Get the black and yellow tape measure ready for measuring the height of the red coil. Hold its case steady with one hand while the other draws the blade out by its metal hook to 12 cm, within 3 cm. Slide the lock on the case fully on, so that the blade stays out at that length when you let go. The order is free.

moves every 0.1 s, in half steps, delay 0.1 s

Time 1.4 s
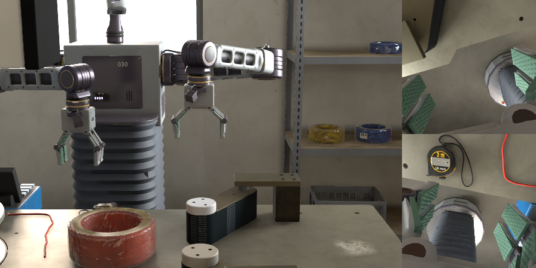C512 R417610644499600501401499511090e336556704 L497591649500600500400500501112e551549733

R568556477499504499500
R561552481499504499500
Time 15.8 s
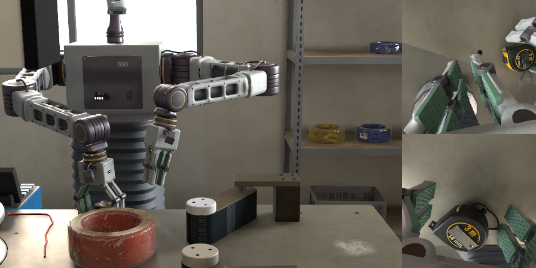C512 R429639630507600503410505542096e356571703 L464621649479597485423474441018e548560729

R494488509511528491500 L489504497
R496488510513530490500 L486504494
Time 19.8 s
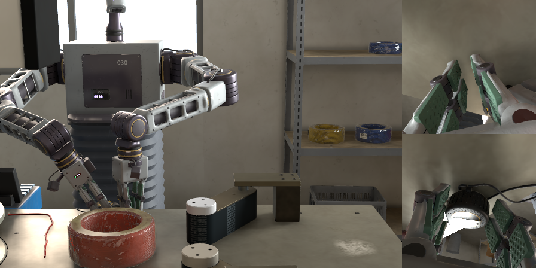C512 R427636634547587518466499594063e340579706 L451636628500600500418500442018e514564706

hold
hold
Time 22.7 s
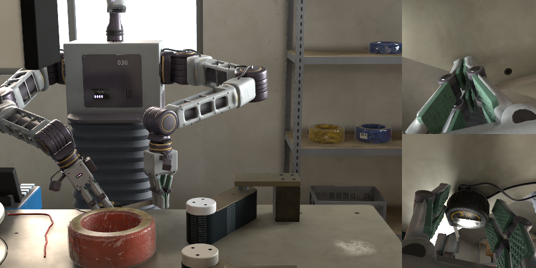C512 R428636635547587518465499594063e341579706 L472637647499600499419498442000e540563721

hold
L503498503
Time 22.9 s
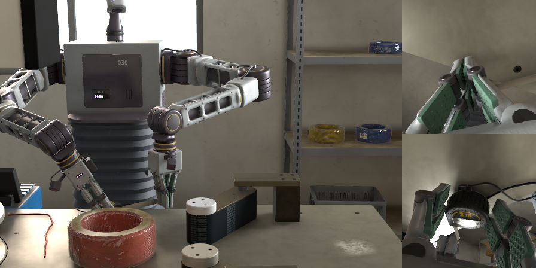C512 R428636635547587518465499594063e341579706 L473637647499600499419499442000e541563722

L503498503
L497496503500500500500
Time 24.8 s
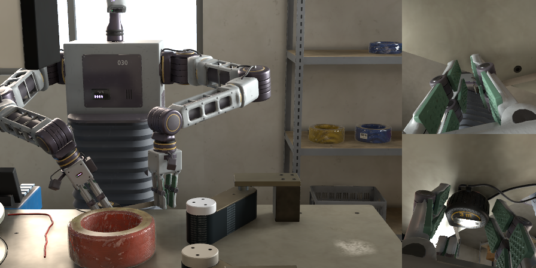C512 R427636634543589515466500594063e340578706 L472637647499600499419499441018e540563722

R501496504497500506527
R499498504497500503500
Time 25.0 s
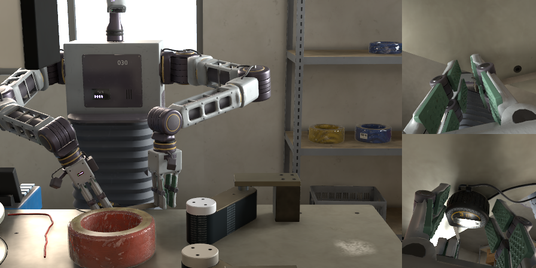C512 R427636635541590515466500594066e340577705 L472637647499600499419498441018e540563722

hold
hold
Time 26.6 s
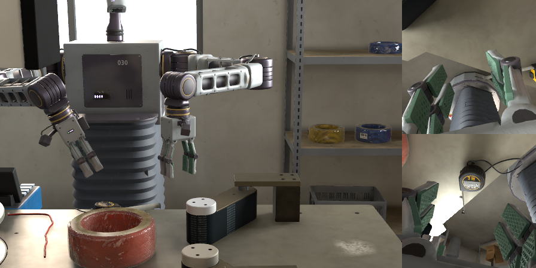C512 R422608633541590514466501594090e336565704 L483612641499600500419499442060e542555723

hold
hold
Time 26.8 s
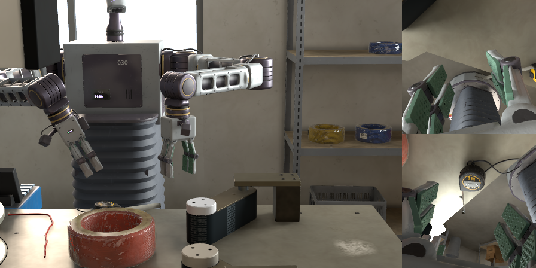C512 R422608633541590514466501594090e336565704 L483612641499600500419499442060e542555723

hold
L497496503
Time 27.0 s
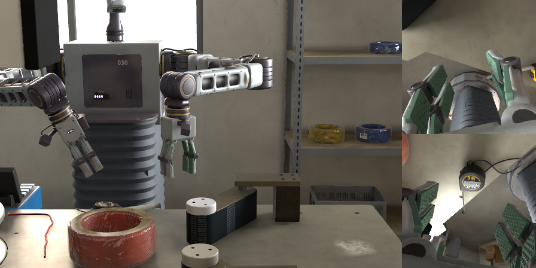C512 R422608633541590514466501594090e336565704 L483612641499600500419499442060e542555723

hold
hold
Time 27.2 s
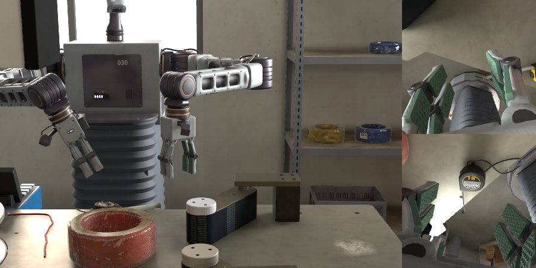C512 R422608633541590514466501594090e336565704 L483612641499600500419499442060e542555723

hold
hold
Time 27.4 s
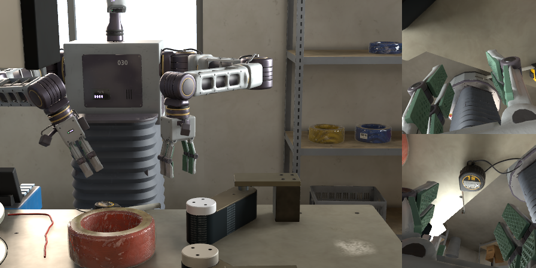C512 R422608633541590514466501594090e336565704 L483612641499600500419499442060e542555723

done
